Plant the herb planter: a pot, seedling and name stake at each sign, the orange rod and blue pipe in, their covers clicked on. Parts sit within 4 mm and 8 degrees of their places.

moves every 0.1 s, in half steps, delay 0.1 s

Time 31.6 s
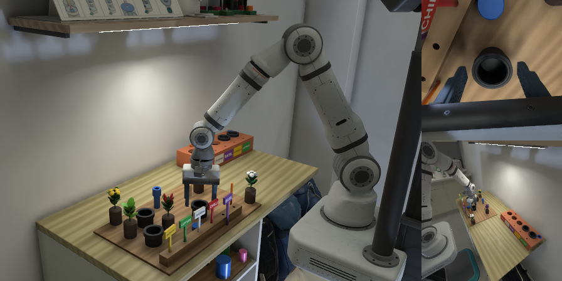C521 R493655520499600500400499498070e557530518

hold
hold
hold
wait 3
R501478503
R504458506
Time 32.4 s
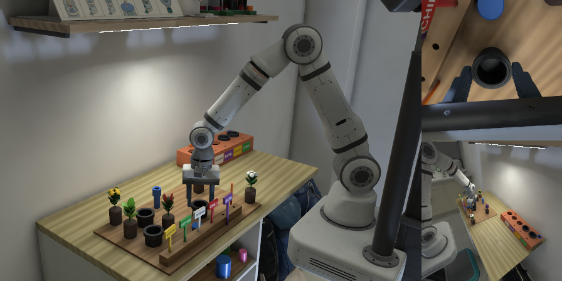C521 R493655520499600500400499498055e558529518

R511442515
R518438526
R526438542
R536444561
R540454580
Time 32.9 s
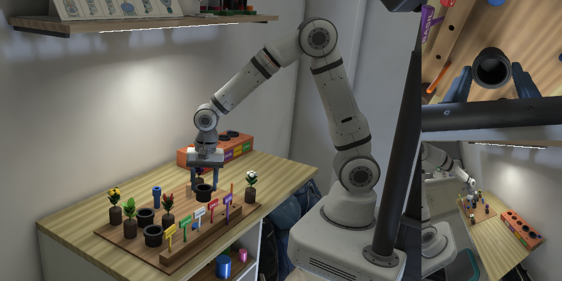C521 R496641526499600499400499498055e568524519

R541462593
R537472603
R531478609
R521486611
R514490613
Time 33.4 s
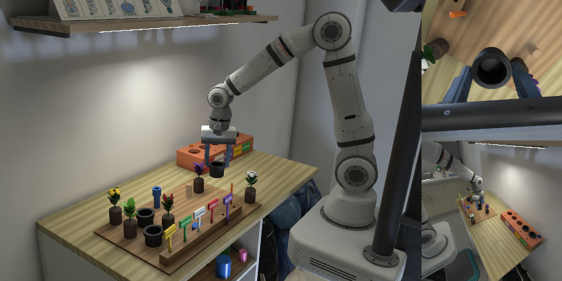C521 R507632553498600499400498498055e579521527

R508494612
R503498608
R498502594
R496502578
R494500581
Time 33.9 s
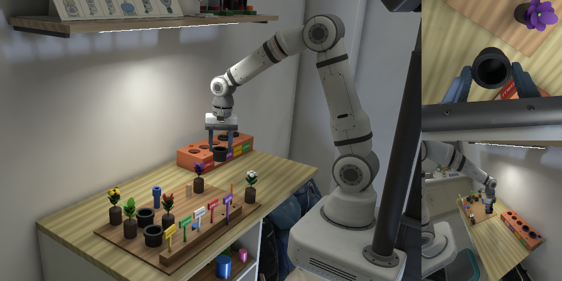C521 R508631580499600499400499498055e574525538

R490502597
R490504610
R488504613
R488504613
R488506613
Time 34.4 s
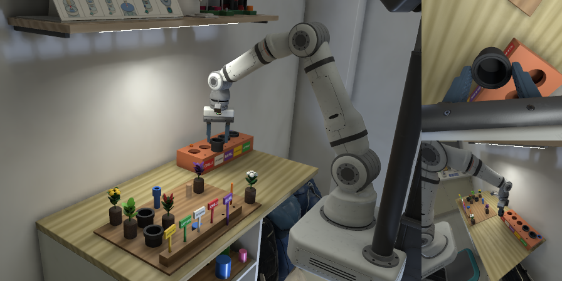C521 R505631606499600499400499498055e567533553

R490508614
R495510612
R498512604
R501514591
R502516565
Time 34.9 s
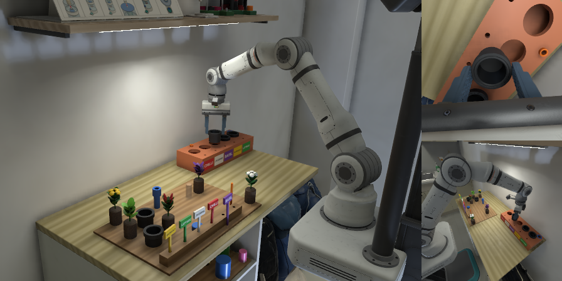C521 R503633632499600499400499498055e562544567

R504516540
R501510515
R500504504
hold
hold
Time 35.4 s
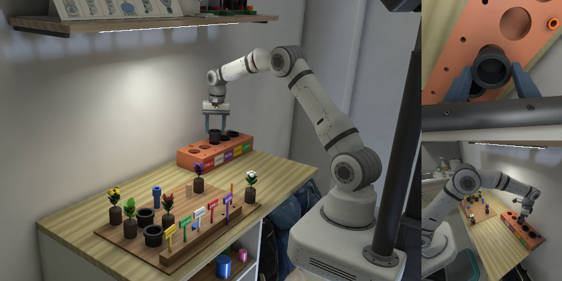C521 R504636642499600500400499498055e560550574

R500508500
R500516500
R500520500
R500518500
R501522498
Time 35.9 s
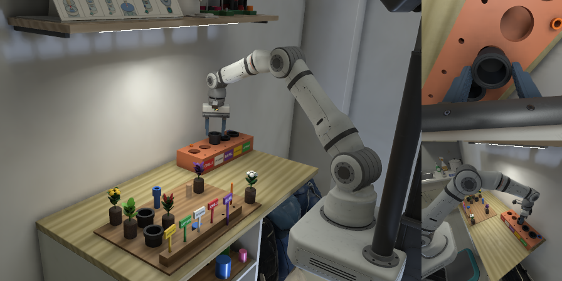C521 R504640642499600500400499498055e559551574

R501530498
R500532500
R500528500500502500511
R500516500
hold
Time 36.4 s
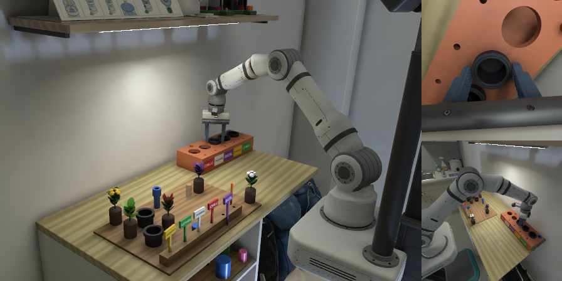C521 R504647642499600500400499499063e558553576

hold
hold
hold
R500486496
R497472490
R490466475500498500500
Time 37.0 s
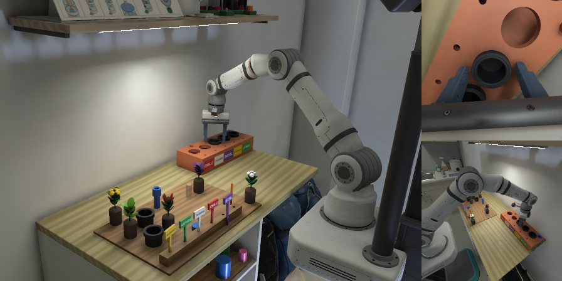C521 R503644641499600500400499499066e559552575

R483468457500496500504
R471472431500496500500
R464476411500496500500
R458484398500494500500
R454490396500494500500
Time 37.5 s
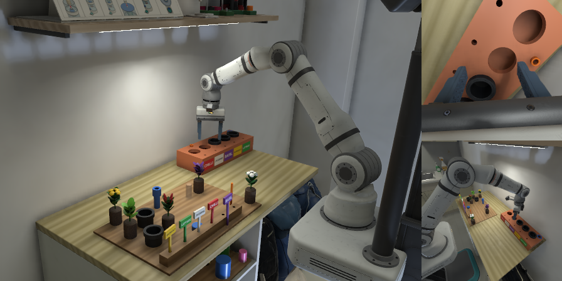C521 R497638625499600500400499496070e558545566

R454494396498494499500
R453496396498494499500
R452498398500494500500
R452500398500494500500
R453502396500494500500
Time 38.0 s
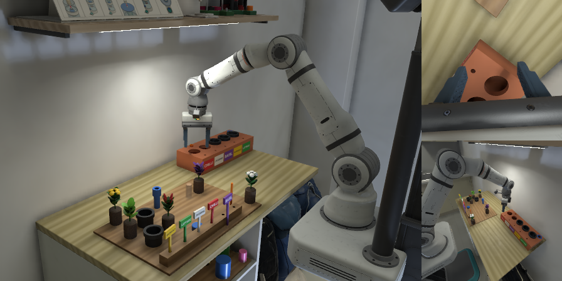C521 R483637596499600500401499490070e554539550

R452504398
R455504401498496499500
R457504406497494501500
R460506405499494502500
R459506400500494500500
